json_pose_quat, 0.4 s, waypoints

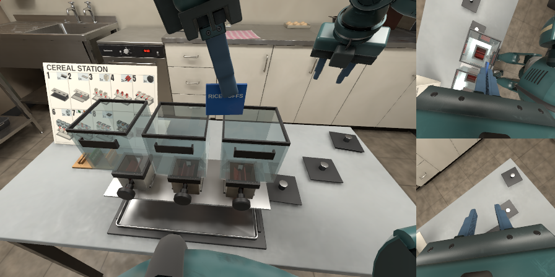R 479 -387 310, 39 -34 -86, -64 -76 0, 40. L 321 -80 384, -6 -30 -95, -99 14 2, 3. Base. Camera 111 -15 485, 73 -13 -67, -18 -98 0
{"right": {"position": [0.479, -0.387, 0.310], "rotation": [0.094, 0.905, -0.330, 0.251], "gripper": 0.040}, "left": {"position": [0.321, -0.080, 0.384], "rotation": [0.124, 0.649, -0.744, 0.097], "gripper": 0.003}, "base": [0.000, 0.000, 0.000]}

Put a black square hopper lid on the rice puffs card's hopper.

{"right": {"position": [0.493, -0.482, 0.230], "rotation": [0.111, 0.883, -0.376, 0.259]}, "left": {"position": [0.291, -0.125, 0.368], "rotation": [0.138, 0.600, -0.781, 0.105], "gripper": 0.000}}
